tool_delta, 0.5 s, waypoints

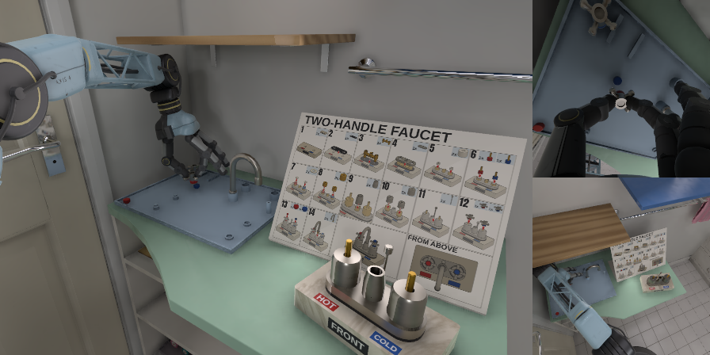R -220 357 867, 20 98 2, 98 -20 -7, 14, tips 0 -20 175, 30 96 176, 0 17 177, -30 99 175. Camera 1250, 0 40 92, 100 1 0

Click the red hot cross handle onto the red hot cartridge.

R411511463490502496486t500528486i500501499m500458475r500500500
